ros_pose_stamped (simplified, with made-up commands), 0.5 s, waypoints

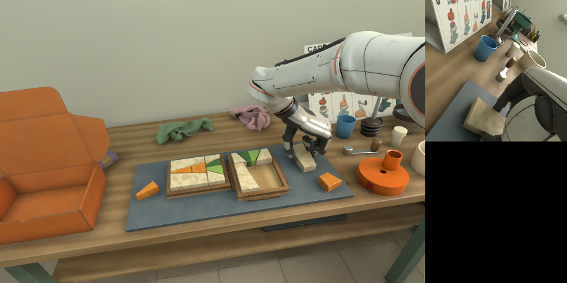R 581 90 39, 1 0 -100, 16 -99 0, 27, tips 21 32 177, 22 98 178, 9 62 102, -14 57 90, -30 56 82. Base. Camera -57 293 571, 80 10 -59, 6 -99 -8
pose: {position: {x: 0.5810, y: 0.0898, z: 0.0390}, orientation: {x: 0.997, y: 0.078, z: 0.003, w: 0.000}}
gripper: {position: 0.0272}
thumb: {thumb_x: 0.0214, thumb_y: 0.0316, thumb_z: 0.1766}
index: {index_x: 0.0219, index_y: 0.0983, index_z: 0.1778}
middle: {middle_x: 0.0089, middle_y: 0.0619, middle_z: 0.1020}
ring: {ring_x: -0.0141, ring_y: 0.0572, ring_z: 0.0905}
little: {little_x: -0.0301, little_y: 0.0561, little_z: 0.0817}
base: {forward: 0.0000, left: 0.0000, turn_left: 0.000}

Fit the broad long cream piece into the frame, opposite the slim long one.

pose: {position: {x: 0.5754, y: 0.0964, z: 0.0741}, orientation: {x: 0.986, y: 0.164, z: 0.001, w: 0.001}}
gripper: {position: 0.0120}
thumb: {thumb_x: 0.0214, thumb_y: 0.0416, thumb_z: 0.1746}
index: {index_x: 0.0227, index_y: 0.0891, index_z: 0.1761}
middle: {middle_x: 0.0090, middle_y: 0.0619, middle_z: 0.0936}
ring: {ring_x: -0.0139, ring_y: 0.0582, ring_z: 0.0829}
little: {little_x: -0.0299, little_y: 0.0580, little_z: 0.0753}
base: {forward: -0.0001, left: -0.0001, turn_left: 0.000}
